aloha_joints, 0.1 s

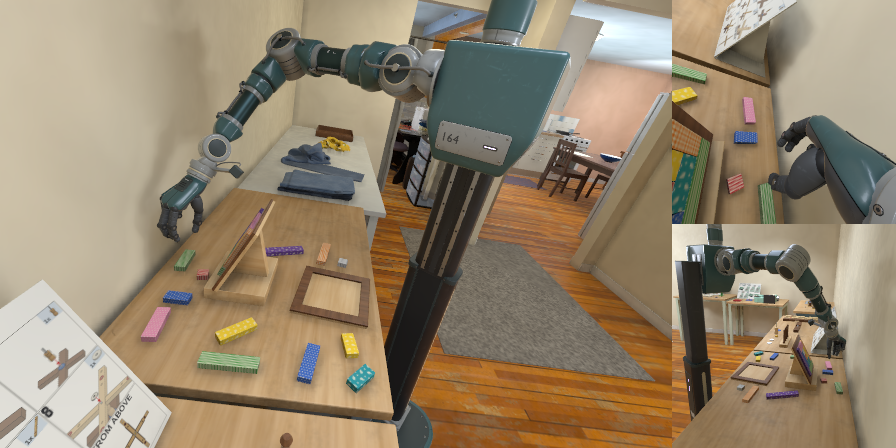R joints 9 93 -57 91 120 -6 -32, 388 -514 151, -1 -1 -100, 100 8 -1, 41, tips 15 19 125, 24 75 126, 7 75 125, -10 41 66, -21 39 60. Torso joints 905. Base. Camera 762 150 577, -76 -47 -44, -58 80 16
[0.162, 1.619, -1.001, 1.596, 2.090, -0.107, -0.561, 0.42, 0.015, 0.019, 0.125, 0.024, 0.075, 0.126, 0.007, 0.075, 0.125, -0.010, 0.041, 0.066, -0.021, 0.039, 0.060, 0.905, 0.000, 0.000, 0.000]

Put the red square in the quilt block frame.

[0.235, 1.604, -1.079, 1.573, 2.392, -0.132, -0.914, 0.42, 0.015, 0.019, 0.125, 0.024, 0.075, 0.126, 0.007, 0.075, 0.126, -0.010, 0.041, 0.066, -0.021, 0.039, 0.060, 0.905, 0.000, 0.000, 0.000]
